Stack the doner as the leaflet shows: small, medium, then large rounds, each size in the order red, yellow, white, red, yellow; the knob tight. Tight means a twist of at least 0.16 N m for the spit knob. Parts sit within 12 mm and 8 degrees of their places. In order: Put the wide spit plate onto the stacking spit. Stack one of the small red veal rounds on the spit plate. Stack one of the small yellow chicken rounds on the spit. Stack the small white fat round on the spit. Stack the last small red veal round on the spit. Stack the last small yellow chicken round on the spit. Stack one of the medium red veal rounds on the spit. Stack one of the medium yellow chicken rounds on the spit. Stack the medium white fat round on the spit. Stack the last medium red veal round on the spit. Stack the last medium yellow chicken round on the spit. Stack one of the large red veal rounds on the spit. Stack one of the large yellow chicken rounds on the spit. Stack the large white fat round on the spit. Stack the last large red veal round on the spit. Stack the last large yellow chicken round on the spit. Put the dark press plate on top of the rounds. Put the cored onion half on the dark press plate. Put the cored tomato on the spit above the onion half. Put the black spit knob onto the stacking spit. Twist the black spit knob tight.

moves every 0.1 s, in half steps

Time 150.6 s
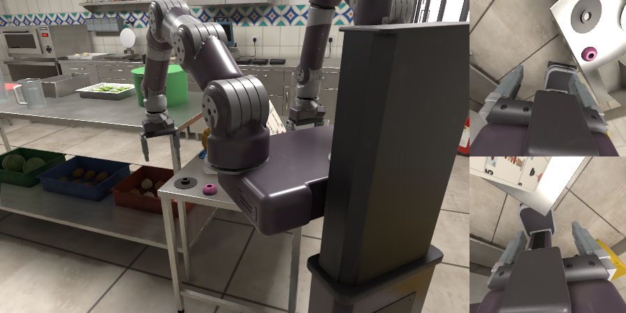C525 R554600487500600501591500541094e565477468 L436611492501600499591500542094e463503452

R501498498 L501498498
R479510500506508506500 L497488477500494500500
R444526500515520513500 L491472448500484500500
R428530500518526517500 L488464433499480497500
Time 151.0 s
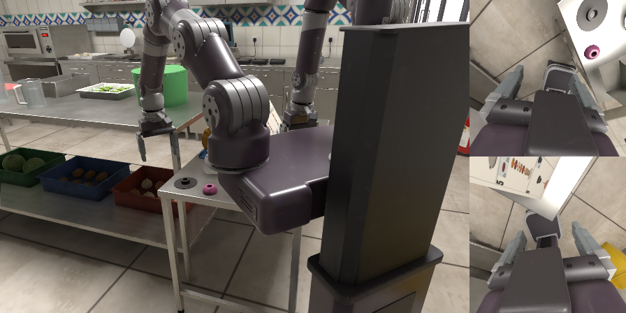C525 R546604488494600508594503533094e562479468 L435607485501600499588500548094e462499449

R434526499515524518500 L490466437499482497500
R438522499512520519500 L492470442498484499500
R442520496510520519500e522548439 L493472445498484499500e497484485
R432522498511524525496e526560434 L492468438500482500500e495486485
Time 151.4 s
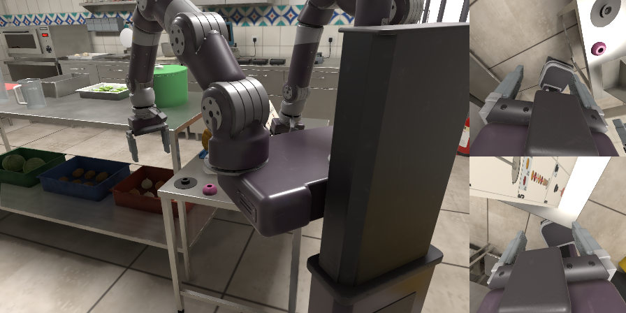C525 R533610488483597518598514517094e559487461 L432601473502600499581499559094e461491441

R408530500516530532500 L488456412500476500500
R390536506519538539489e486580457 L484444392500468500500e499468462
R387536508520540542500 L485444383500466500500
R392532519521540544492e442572489 L488442382501466503500
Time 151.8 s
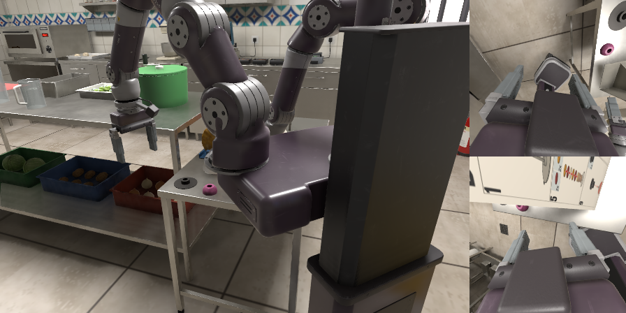C525 R513617490468588536594535496083e555503453 L429591453502600501567498574094e462479426

R401532531520538546500 L490442381499466502500
R410530543521536544493 L493446385497466501500
R421528553523538544500 L494446383498466503500
R432524562522538545496 L496444380498464503500
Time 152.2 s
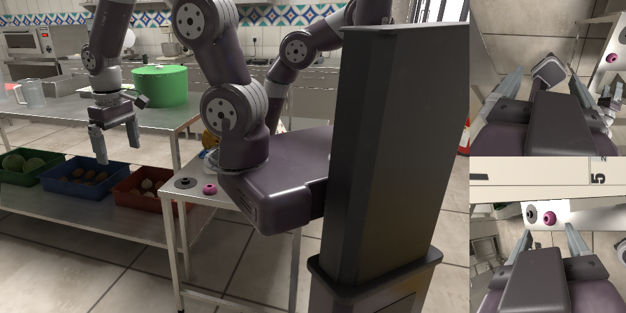C525 R491625501457566562571567478064e541521453 L427578425499600502543498590094e468469408

R444522569522536545500 L498444379498464503500
R456518581523536544500e465598517 L502444381497464505500e528488468
R470512591523536544500e473598523 L502444381496464507500e558482452
R484508599522534545500 L504446382496464507500e560490461
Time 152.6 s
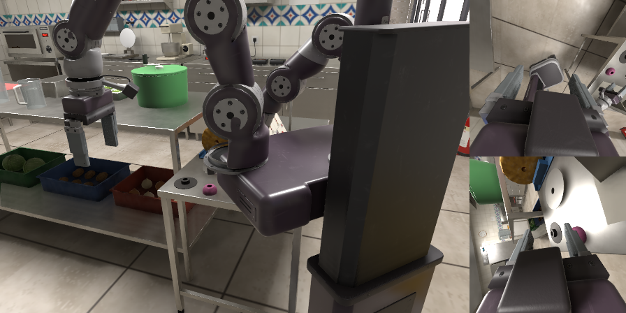C525 R482629520460540582539589475064e534542457 L426567400494600502518499598094e480462396

R495504604522534545500 L507444384497466505500e553494473
R500500595520530542500 L508446394495468504500
R506500573515524534500 L507458416495474504500
R508498551511516525500 L505472443496482502500
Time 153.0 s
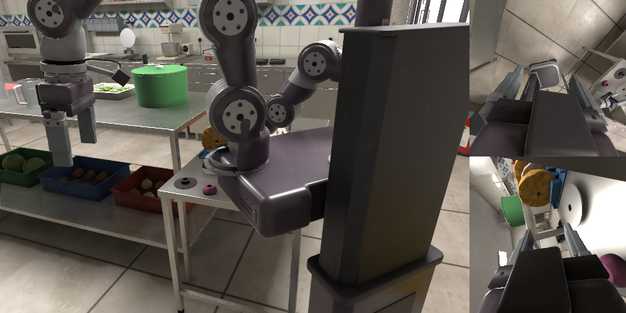C525 R482630537469521593511598482064e534561463 L428557381491600500498500600094e490461391

R505496524 L503486471
R503496506502502504500 L502494489
R503498499
hold
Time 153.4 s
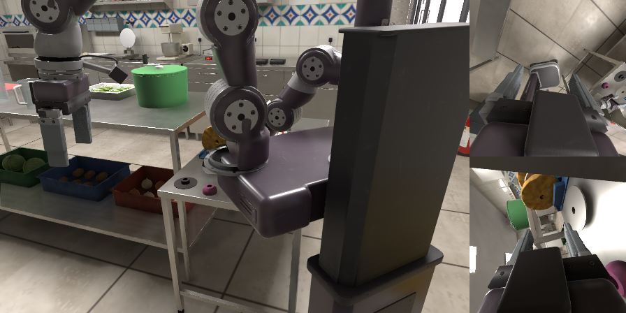C525 R482630540471517594505599484064e534565464 L428556378491600499494501600094e490461391

hold
hold
R504498500 L505496499
hold
R503496499
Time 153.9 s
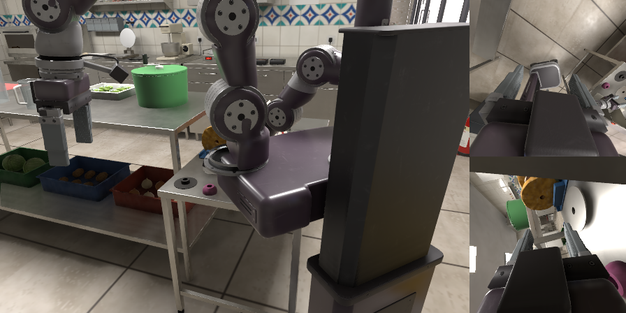C525 R482630540471516594505599484064e534565464 L428555378491600498494501600094e491461391

hold
hold
R503500499
R503506499e500508500 L503506499e498508499
R503520499e500524500 L503522499e498524499
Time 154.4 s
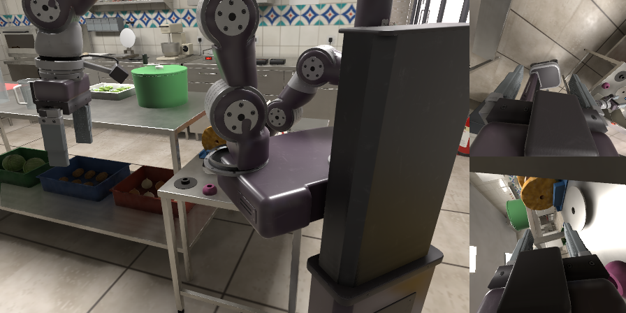C525 R482630540471516594505599484064e534565464 L428556378491600498494501600094e491462391

R503536499e500538500 L503536499e498538499
R501544498e500546500 L503542499e498542499
R501542498e500544500 L503540499e498540499
R503532499e500534500 L503532499e502538501
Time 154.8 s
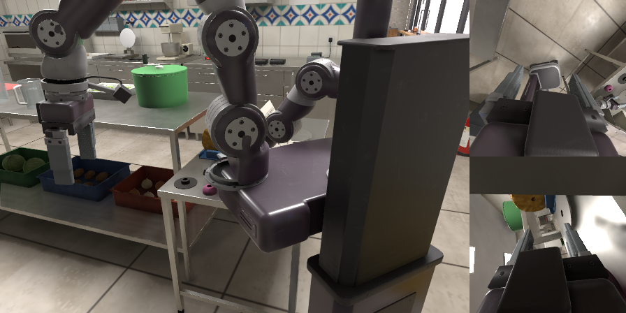C525 R482639540471517594505599484064e534574464 L428565378491600498494501600094e490470391

R502514501 L503516499e502524501
hold
hold
hold
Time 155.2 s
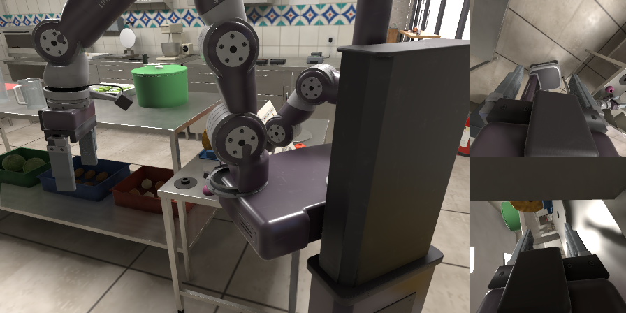C525 R482641540471516594505599484064e534576464 L428567378491600498494501600094e491473391

hold
R499506502
R496514507
R495518509
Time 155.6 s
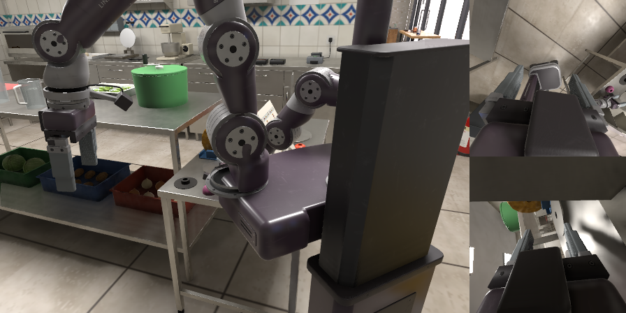C525 R481643541471516594505599484064e534579464 L428567378491600498494501600094e491473391

R494516510
R493510519
R493502528e493510519 Le499500497
R495498520e494500515
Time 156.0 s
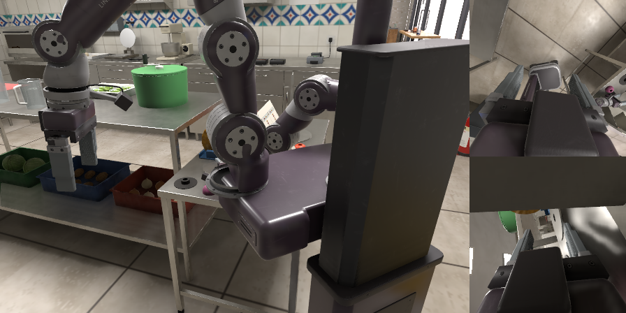C525 R480645546471516594505599484064e533583467 L428567378491600498494501600094e491473391

Re499498506
hold
hold
R497498512
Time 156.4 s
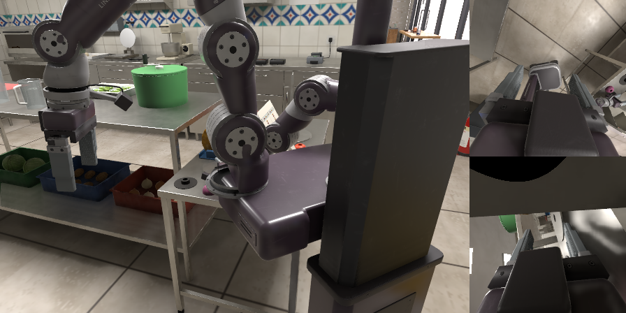C525 R479645547471517594505599484064e533583467 L428567378491600498494501600094e491473391

R494500522500500500460
R497498517500500500460
R501498505500500500460
R502498501500500500475
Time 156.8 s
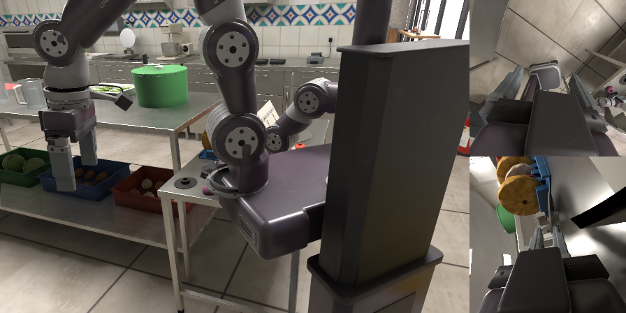C525 R478645550471517594505599484022e533585469 L428567378491600498494501600094e491473391

hold
hold
R503490499
R503468499
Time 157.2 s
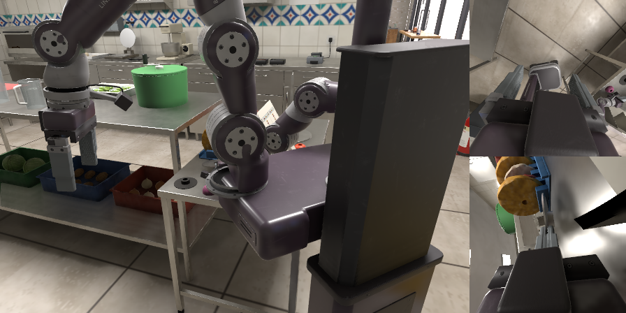C525 R479645550471518594505598483003e533584469 L428567378491600498494501600094e491473391

R501442494
R493414468503498502500
R488398437506496501500
R487392419506494501500
